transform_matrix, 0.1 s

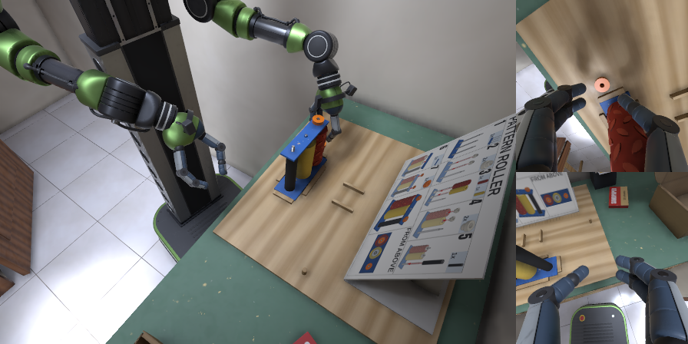R 357 -101 170, 71 0 -70, 0 -100 0, 38, tips 0 -28 146, 12 27 147, -12 27 146. L 382 273 78, 0 0 -100, 94 -33 0, 45, tips 0 32 146, 12 -31 147, -12 -30 146. Base. Camera 737 -282 687, -48 40 -78, 67 74 -4
right matrix: 0.703 -0.001 0.711 0.357 0.001 -1.000 -0.002 -0.101 0.711 0.002 -0.703 0.170; gripper: 0.038; thumb: 0.000 -0.028 0.146; index: 0.012 0.027 0.147; middle: -0.012 0.027 0.146
left matrix: 0.331 0.944 0.000 0.382 0.944 -0.331 0.002 0.273 0.002 -0.001 -1.000 0.078; gripper: 0.045; thumb: 0.000 0.032 0.146; index: 0.012 -0.031 0.147; middle: -0.012 -0.030 0.146
base: 0.000 0.000 0.000

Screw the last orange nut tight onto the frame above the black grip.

right matrix: 0.703 -0.001 0.711 0.356 0.001 -1.000 -0.002 -0.101 0.711 0.002 -0.703 0.171; middle: -0.012 0.027 0.147
left matrix: 0.331 0.944 0.000 0.384 0.944 -0.331 0.002 0.273 0.002 -0.001 -1.000 0.058; thumb: 0.000 0.032 0.145; index: 0.012 -0.031 0.146; middle: -0.012 -0.031 0.146
